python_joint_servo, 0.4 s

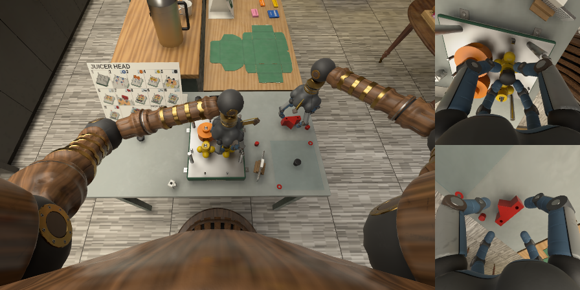R joints 62 69 -104 92 67 -78 29, 660 -389 89, 0 0 -100, 99 11 0, 104, tips 0 -62 179, 61 0 179, 0 62 179, -62 0 179. L joints 28 49 -95 115 50 -103 141, 475 -41 134, 0 0 -100, -54 -84 0, 43, tips 0 31 179, 31 0 178, 0 -31 178, -32 0 179. Torso joints 474. Base. Head 0 64. Camera 99 -3 897, 44 0 -90, 0 -100 0
right.servo_j([1.088, 1.196, -1.819, 1.614, 1.174, -1.354, 0.512])
right.gripper.move(0.104)
right.move_thumb(0.000, -0.062, 0.179)
right.move_index(0.061, 0.000, 0.179)
right.move_middle(0.000, 0.062, 0.179)
right.move_ring(-0.062, 0.000, 0.179)
left.servo_j([0.495, 0.849, -1.655, 2.002, 0.872, -1.792, 2.453])
left.gripper.move(0.043)
left.move_thumb(0.000, 0.031, 0.179)
left.move_index(0.031, 0.000, 0.178)
left.move_middle(0.000, -0.031, 0.178)
left.move_ring(-0.032, 0.000, 0.179)
torso.move(0.474)
base.move(0.000, 0.000, 0.000)
head.move(0.001, 1.116)

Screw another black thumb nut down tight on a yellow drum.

right.move_thumb(0.000, -0.061, 0.179)
right.move_index(0.062, 0.000, 0.179)
left.servo_j([0.494, 0.846, -1.654, 2.006, 0.862, -1.797, 2.469])
left.gripper.move(0.041)
left.move_thumb(0.000, 0.028, 0.179)
left.move_index(0.030, 0.000, 0.179)
left.move_middle(0.000, -0.031, 0.179)
left.move_ring(-0.029, 0.000, 0.179)
